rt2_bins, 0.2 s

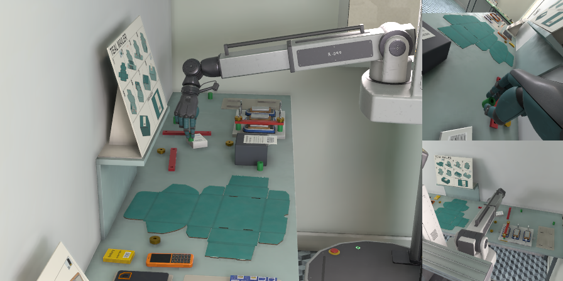R 723 180 77, 0 -1 -100, 0 100 -1, 12, tips 16 34 121, 23 60 122, 6 62 123, -8 28 67, -17 31 58. Base. Camera 229 2392 941, 17 -91 -37, -98 -19 0

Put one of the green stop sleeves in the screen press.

0 113 109 153 130 128 129 255 128 129 128 128 127 129 128 128 128 128 128 126 128 128 128 128 128 128
